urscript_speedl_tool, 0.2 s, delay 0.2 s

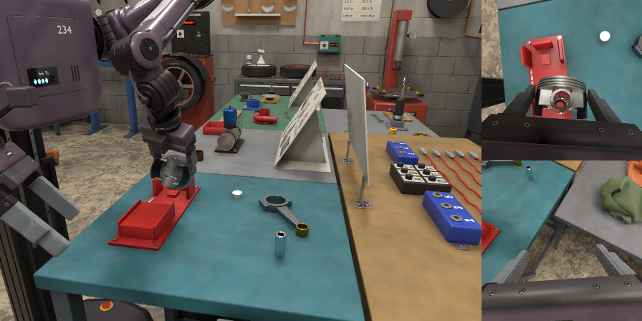R -229 237 383, 61 79 9, 34 -16 -93, 110. L -154 296 754, 3 91 41, 92 13 -37, 85. Base. Camera 438, 0 35 94, 100 -1 0

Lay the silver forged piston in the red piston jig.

speedl(in_tool([-0.001, -0.001, -0.001, 0.00, 0.00, 0.00]), a=5) # right
rq_move(0) # right
speedl(in_tool([0.050, -0.090, 0.056, 0.00, 0.58, -0.44]), a=5) # left
rq_move(95) # left
set_base([0.000, 0.000, 0.00])
